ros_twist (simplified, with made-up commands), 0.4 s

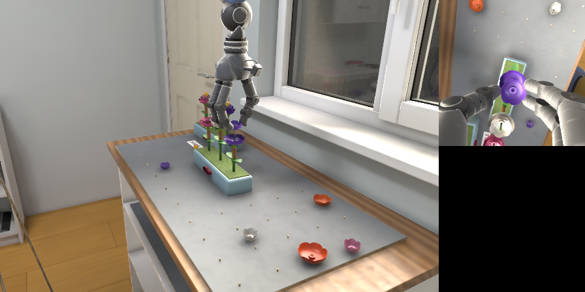R 717 -179 212, 0 0 -100, -99 -15 0, 37, tips 0 -30 177, 15 30 178, -15 30 178. Base. Camera 262 -943 469, 44 83 -35, 88 -47 0

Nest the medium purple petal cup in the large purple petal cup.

twist: {linear: {x: 0.005, y: -0.006, z: -0.009}, angular: {x: -0.04, y: 0.05, z: 0.08}}
gripper: {position: 0.022}
thumb: {thumb_x: 0.000, thumb_y: 0.000, thumb_z: 0.000}
index: {index_x: 0.000, index_y: 0.000, index_z: 0.000}
middle: {middle_x: 0.000, middle_y: 0.000, middle_z: 0.000}
cmd_vel: {linear: {x: 0.000, y: 0.000}, angular: {z: 0.000}}
